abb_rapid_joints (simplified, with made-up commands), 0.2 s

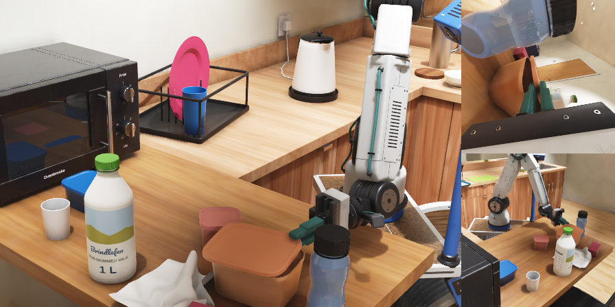R joints -71 17 141 40 -68 76, 539 438 103, 83 56 -8, 7 4 100, 9. Camera 787 1521 732, -10 -92 -38, -99 10 2
MoveAbsJ [-70.8,16.7,141.2,40.2,-67.8,76.1], v10, fine, tool0;
g_MoveTo 9.0;

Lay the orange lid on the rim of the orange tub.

MoveAbsJ [-71.6,16.8,141.5,40.9,-68.4,76.1], v40, fine, tool0;
g_MoveTo 8.0;
